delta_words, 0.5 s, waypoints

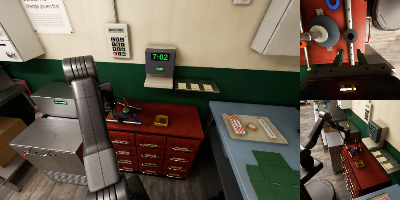R -271 675 686, 3 100 0, -12 0 -99, 42. Base. Camera 756, 0 62 79, 100 0 0

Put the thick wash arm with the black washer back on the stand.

R right 7 down 63 near 7 tipleft 2 B500500500
